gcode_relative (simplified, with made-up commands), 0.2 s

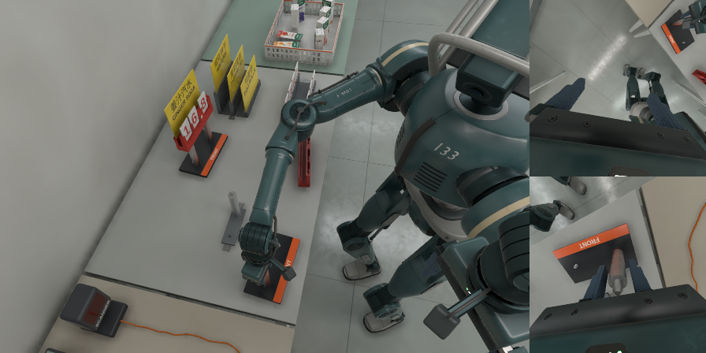R 523 73 928, -1 0 -100, 65 76 0, 38. L 297 339 1308, 0 0 -100, 0 -100 0, 110. Base. Camera 546 397 1822, -10 -57 -82, -96 26 -7

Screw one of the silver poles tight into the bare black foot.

T1 G91 G1 X0.2 Y-0.3 Z-0.1 A0.0 B0.1 C25.6 S38.2
